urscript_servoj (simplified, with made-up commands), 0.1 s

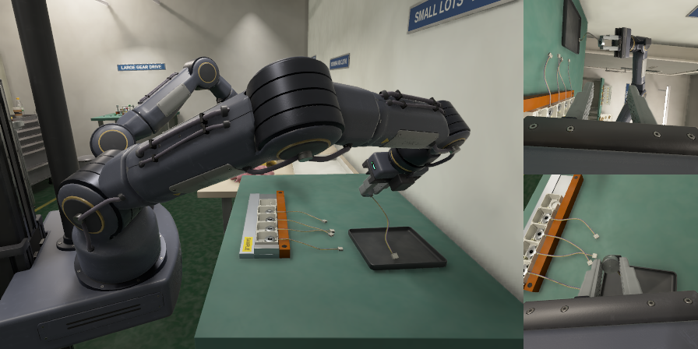R joints 38 53 50 65 -13 74 -82, 589 -218 1014, 5 70 -71, 99 -12 -6, 23. L joints 2 53 -20 75 76 96 -43, 564 94 1056, 0 -100 -5, 0 -5 100, 46. Torso joints 538. Base. Camera 105 -736 1259, 37 88 -29, 92 -39 -2
right: servoj([0.6677, 0.9210, 0.8652, 1.1274, -0.2331, 1.2861, -1.4324])
right: rq_move(201)
left: servoj([0.0276, 0.9313, -0.3452, 1.3153, 1.3291, 1.6684, -0.7448])
left: rq_move(149)
set_torso([0.538])
set_base([0.000, 0.000, 0.0000])

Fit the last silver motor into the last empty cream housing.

right: servoj([0.7271, 0.9792, 1.0096, 1.2409, -0.2220, 1.1537, -1.6072])
right: rq_move(207)
left: servoj([0.0401, 0.9580, -0.3196, 1.3000, 1.3645, 1.6763, -0.7477])
set_base([0.000, 0.000, -0.0003])
